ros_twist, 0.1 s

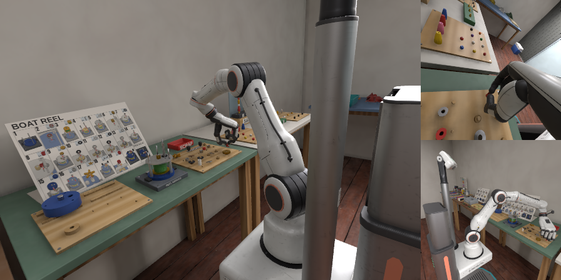R 563 -358 27, 0 0 -100, -55 -84 0, 0, tips 25 54 154, 26 79 157, 9 62 94, -14 59 84, -30 57 77. Base. Camera -160 533 426, 66 -69 -30, -74 -67 -8

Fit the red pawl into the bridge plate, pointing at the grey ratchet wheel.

twist: {linear: {x: 0.029, y: 0.001, z: 0.029}, angular: {x: -0.07, y: -0.03, z: 1.41}}
gripper: {position: 0.000}
thumb: {thumb_x: 0.000, thumb_y: 0.000, thumb_z: 0.000}
index: {index_x: 0.000, index_y: 0.000, index_z: 0.000}
middle: {middle_x: 0.000, middle_y: 0.000, middle_z: 0.000}
ring: {ring_x: 0.000, ring_y: 0.000, ring_z: 0.000}
little: {little_x: 0.000, little_y: 0.000, little_z: 0.000}
cmd_vel: {linear: {x: 0.000, y: 0.000}, angular: {z: 0.00}}
